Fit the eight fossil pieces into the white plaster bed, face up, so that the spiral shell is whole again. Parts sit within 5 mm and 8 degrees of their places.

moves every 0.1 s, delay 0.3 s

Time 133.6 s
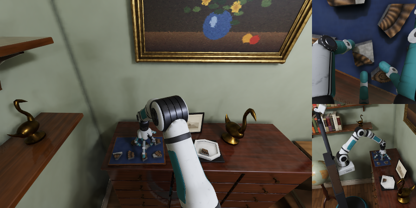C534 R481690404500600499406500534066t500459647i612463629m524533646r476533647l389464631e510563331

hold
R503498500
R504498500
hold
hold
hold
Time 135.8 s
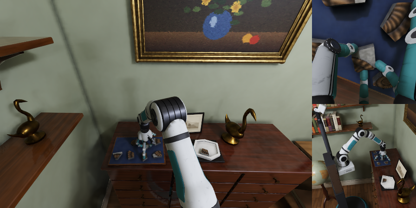C534 R482694405500600499406500535048t500468646i606465635m519526646r481526646l395466636e510565333

R529476497500511500500
R542484494500515500500i495502503
R553492493500519500500l502500501
R559497493500522500500
R561499493500522500500t500511496i497501502l503501502
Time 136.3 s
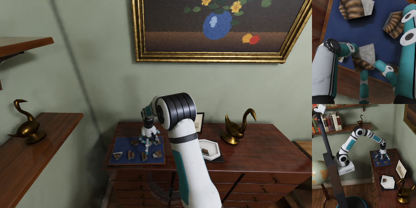C534 R491683404500600500411500546048t500468646i597468641m519526646r481526647l401468640e515558328

R561499492500522499500
R560499492500523499500
R560498492500523500500
R560499492500522500500i500500499
R560499492500522499500
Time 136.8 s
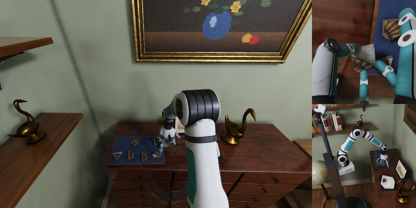C534 R523682399500600500438500578048t500468646i593470644m519526646r481526647l403468642e528552323

R560499493500523499500
R559500493500522499500i497501501
R554504493500520499500
R546507493500517499500
R532507495500512500500
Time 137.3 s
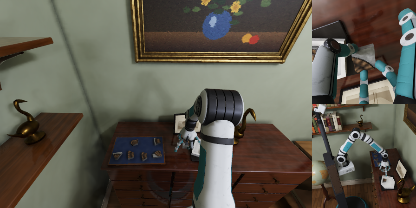C534 R556682395499600500477500597048t500468646i592470644m519526646r481526647l404469642e541550321

R518505497500507500500
R508501498500503499500
R502499498500501499500
hold
hold
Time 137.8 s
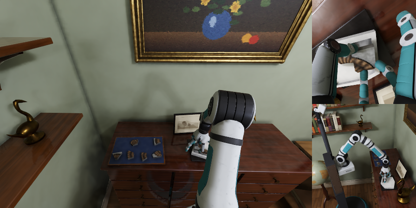C534 R574685392499600500501500600048t500468646i589471645m519526646r481526647l404469642e550553322

hold
hold
R499499499
R498499498
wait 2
R500499499
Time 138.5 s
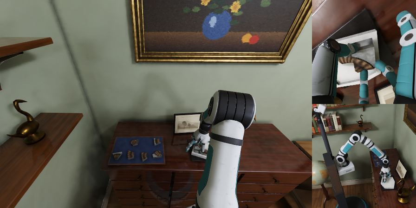C534 R574685392500600500502500600048t500468646i589471645m519526646r481526647l404469642e550553322

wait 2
R499501498
R499503497500499500500
R500504498
R501504499
R501504498m493494497
R501505498
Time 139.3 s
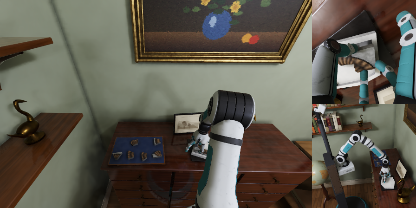C534 R574686392500600500501500600048t500468646i589471645m519526646r481526647l404469642e550553322

R501507498
R500506498
R498503497
R497501497
hold
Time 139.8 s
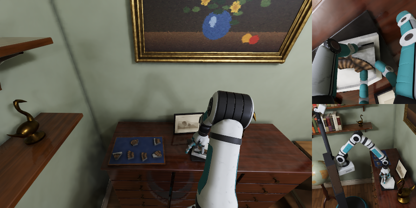C534 R574690391500600500501500600048t500468646i589471645m518526646r481526647l404469642e551555324

R500500499t500505498m497496498r503495498
Rt500499500m500499500r500499500
Rm500501500r500501500
Rm501501500r500501500
Rt500499500m501502500
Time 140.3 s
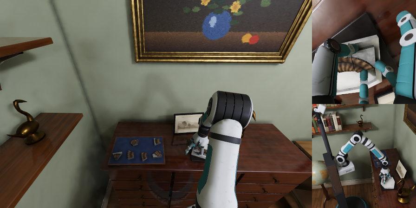C534 R573691391500600500501500600049t500468646i589471645m518526646r480526647l404469642e551555324

Rr500501500
Rt500497500m502503500r499502499
Rt500497500
Rt500497500m502503501r499501500
hold
Rm501502501
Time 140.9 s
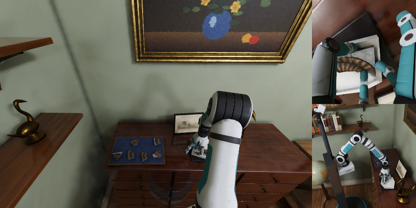C534 R573691391500600500501500600054t500465646i589471645m520528646r479529647l404469642e551555324

Rt500501500
hold
Rm501502501
hold
R500496498m502503501
R500490498
R498483499i524492484m501500500r501499500l483495487
R495477499500501500500i520494488m500498500
R486480498500504500500i516495489
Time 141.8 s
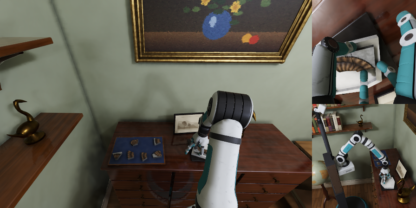C534 R573690391500600500501500600058t500464646i589471645m521531647r478530647l404469642e551555324

R475488497500507500500i507498494
R463495496500509500500
R452499496500511500500i503499497
R447499495500513500500
R445499495500514501500
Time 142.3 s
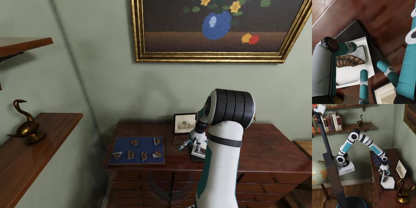C534 R565682391500600500509500600056t500464646i611464631m522529647r479529647l388464630e546550319

R445499495500513501500
R446499495500513501500
R446499495500514501500
R446499495500514501500
R446499495500513501500
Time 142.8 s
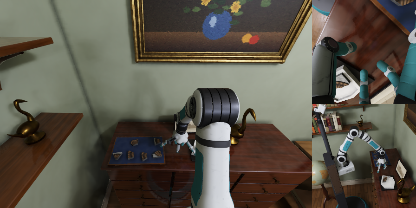C534 R535682389501600500533500594056t500464646i613464629m522529647r479529647l387464629e535548317

R446500495500513501500
R446500496500514501500
R446499496500514501500
R446499495500513501500
R446499495500513501500
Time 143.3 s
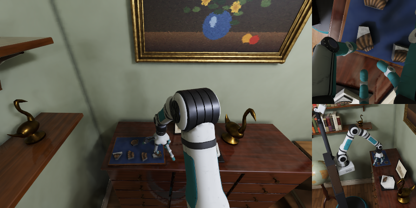C534 R505682387500600500557500582056t500464646i613464629m522529647r479529647l387464629e523548316

R446500496500514501500
R447503496500514501500
R452508496500512500500
R461515496501510501500
R473517497501507501500
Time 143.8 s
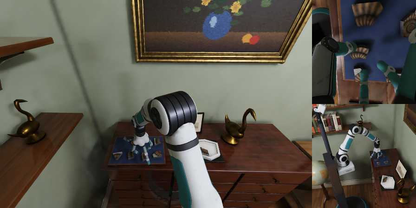C534 R474682386500600500576500565056t500464646i613464629m522529647r479529647l387464629e511552318

R485513499500504501500
R494507499
hold
hold
R502499499
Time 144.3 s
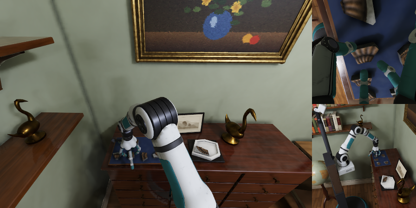C534 R457690385500600500585500553056t500464646i613464629m522529647r479529647l387464629e500559321

hold
hold
hold
R503499500
hold
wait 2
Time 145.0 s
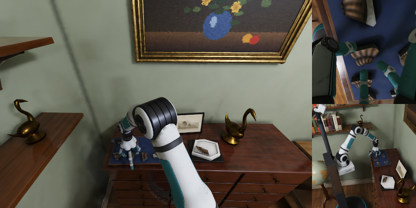C534 R457690385500600500585500553056t500464646i613464629m522529647r479529647l387464629e500559322

R502504499
R502509499m498498500r501498500
R502509500t500504501m497496500r502496500
R501506500t500505501m496495500r503495500
Rt500508501m495494500r505494500
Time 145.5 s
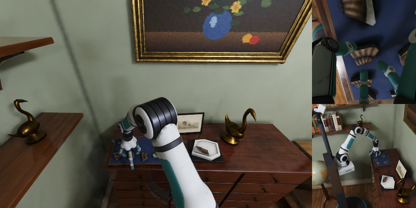C534 R457691385500600500585500553056t500464646i613464629m522529647r479529647l387464629e499560322

Rt500509500m494492500r506492500
Rm497495500r504495500
Rt500503499m499498499r502498499
Rt500507496i497501503m496495496r504495496l501500501
Rt500511494i494502505m494492495r506492495l505501504
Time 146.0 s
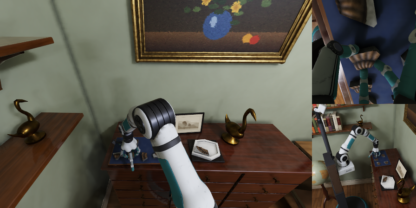C534 R457694385500600500585500553041t500472647i613464629m517523647r483523647l387464629e499561323

Rt500512494i494502505m493491495r506491495l507502506
Ri494502505m494492496
R502493499i494502505l506502505
R503485500i494502505l506502505
R507477500500501500500i494502504l506502505
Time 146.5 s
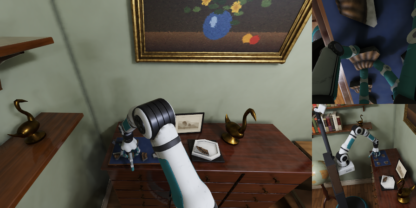C534 R457694385500600500585500553038t500473647i608465633m516522647r484522647l392465633e499561323

R514473501500502500500i494502504l505502504
R527477504500504500500i493502504l502501502
R539484506500506500500i493502504
R549492507500507500500
R554497508500508500500i495501503
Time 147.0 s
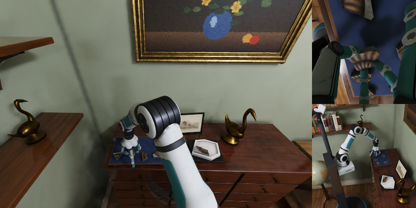C534 R460686386500600500586500552038t500473647i599468640m516522647r484522647l400467640e503556320

R556499508500509500500
R556499508500509499500
R556499508500509499500
R556498508500509500500
R557499508500508500500
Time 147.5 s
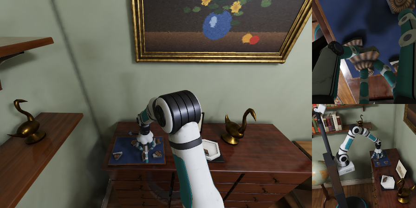C534 R486682389499600500592501539038t500473647i592470644m516522647r484522647l402468641e515551318

R557499508500508499500
R556499508500509499500
R555499508500509499500
R556499508500509499500
R556499508501508499500i501500499m493492495r505490495
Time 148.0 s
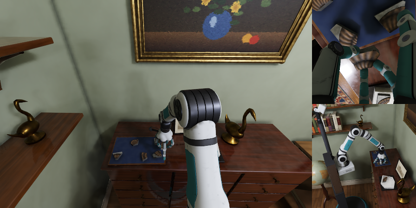C534 R517682394499600500597501523038t500473647i591470645m516522647r484522647l402468641e527550320

R556499508501508500500
R555499508500509500500
R555500508500509499500i498501501m494493496
R554501508500508499500
R549503506500507499500
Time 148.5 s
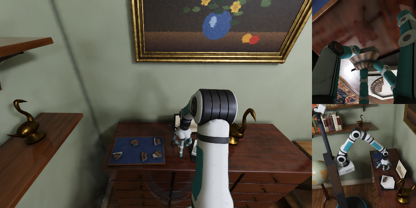C534 R548682398499600500600501507038t500473647i591470645m515522646r484522647l402468641e539551322

R542506505500507499500
R529507504500505499500
R517505502501503500500r507491495
R507501500
hold
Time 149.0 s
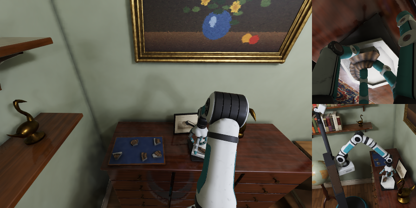C534 R576684402500600500600500491038t500473647i589471645m515522646r483522647l402468641e551557327

R500499498500500499500
hold
hold
hold
hold
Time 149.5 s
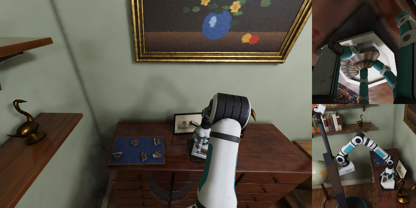C534 R581685403500600500599500489038t500473647i589471645m515522646r484522646l402468641e554559328

R498498499
R498498498
hold
hold
hold
R500501499
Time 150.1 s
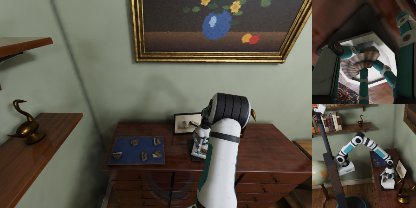C534 R580685402500600500599500488038t500473647i589471645m515522646r484522646l402468641e553559328

R501503499500499500500m495492496
R501506499
R500508499
R500508499
R499507499
R497505500
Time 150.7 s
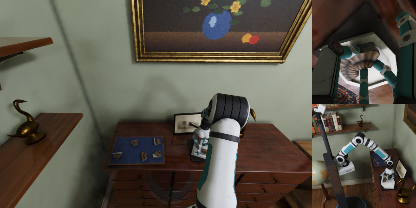C534 R580688403500600500599500489038t500473647i589471645m516522646r484522646l402468641e554560328

R494502501m495493497r506491496
hold
R498500499t500508497m497495498r504494497l499499499
Rt500502499m499498499r502498499l499500500
Rt500499500m501499500r501500500
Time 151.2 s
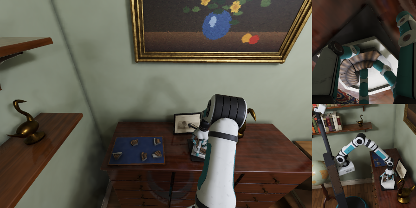C534 R579691403500600500599500489038t500473646i589471645m515522646r483522647l402468641e554561330

Rm501500499r500500499
Rt500498500r500500499
Rm501500499r500500499l501500501
Rt500495501m502501500r499502500
Rt500495501m502502500l501500501
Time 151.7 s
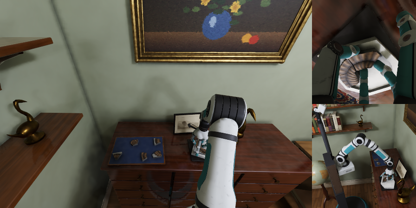C534 R579691403500600500599500489041t500473646i589471645m516524647r482524647l402469641e554561331

Rt500495501l499500500
Rt500495501m501500500
hold
hold
R500493499m499500500l501500501
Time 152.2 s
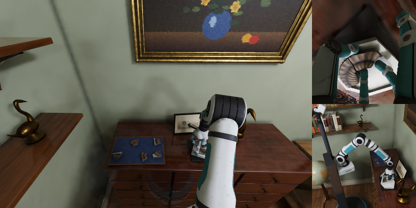C534 R579691403500600500599500489047t500469646i589471645m518525646r481526647l402469642e554561331

R499486499t500495501i503499499m501502500r499501500l499499500
R497480498t500495500i513496492m503505501r497504500l492497494
R492478497500501500500t500495500i513496492m504506501r496506500l490497492
R480483495500502500500t500497499i513496492l493498494
R469492494500503500500i512496491m502503500
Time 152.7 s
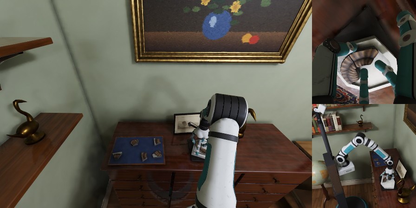C534 R578687403500600500599500489051t500464647i591470645m519526646r481526647l401468641e553560329

R457497493500505500500i509497492l496498497
R449499494500506500500i504498496l489496491
R446499495500506500500i506498494
R447499497500506501500l494498494
R447499501500506501500
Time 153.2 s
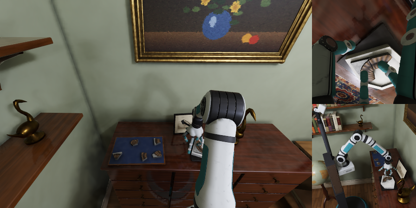C534 R562682401500600500599500483062t500460646i608465634m523531647r477532647l396466637e546554325

R447499505500506501500i504499496
R448499509500506500500
R449500512500506500500
R449502515500506501500
R452505517500506501500
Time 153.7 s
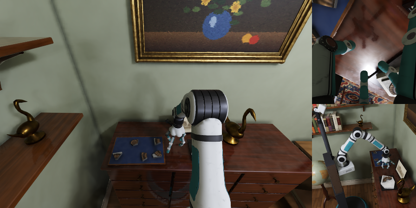C534 R532682403500600500596500471063t500460646i610464632m523532647r477532647l388463629e534553324

R459512516500505501500
R467517513501504501500
R480515508501503501500
R491510504
R497505501
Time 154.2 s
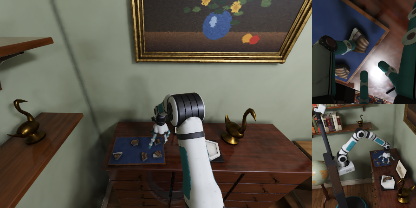C534 R507686412501600499592499461063t500460646i609465632m523532647r477532647l388463629e523560332

hold
hold
hold
hold
R502499499
R503499499
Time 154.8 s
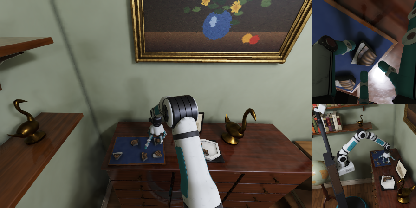C534 R502690414500600500591500459063t500460646i609465632m523532647r477532647l388463629e519564335

R503499500
hold
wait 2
R501505499
R501510499t500501501m499498500r501498500
R501509499t500504501m498497500r502496500
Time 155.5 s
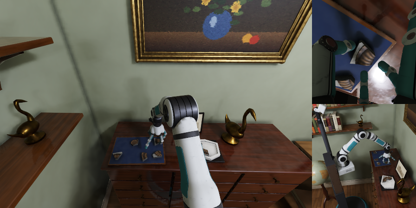C534 R503690414500600500591500459063t500460646i609465632m523532647r477532647l388463629e520564335

R500505499t500506500m497495500r503495500
R501502499t500508500m495494500r505494500
R501500499t500509500m494492500r506492500
Rt500506500m497495500r503495500
Rt500502499m499498499r501498499
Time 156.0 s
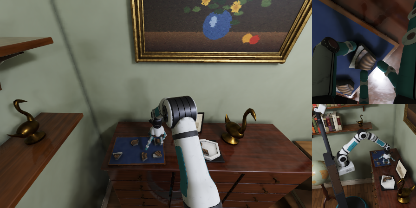C534 R503694414500600500591500459056t500464647i609465632m521529647r479529647l388463629e519566337

Rt500506497i502499498m496495497r504495497l502501502
Rt500511494i499500501m494492495r506492495l504501504
Rt500512494i495501504m493491495r507491495l506502505
R501498499t500511495i494502505l506502505
R501493499i494502505m494492496l506502505
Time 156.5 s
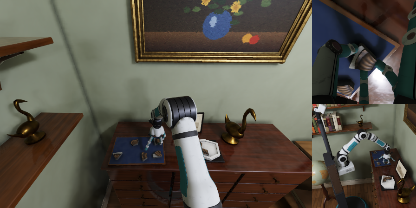C534 R503694414500600500591500459046t500469647i609465633m518525647r482525647l388464630e519566337

R502486499i495502504r506493496l506502505
R507477497500497500500l506502504
R514472495500493500500l506502504
R525477492500486500500l506502504
R536484490500480500500l507502504
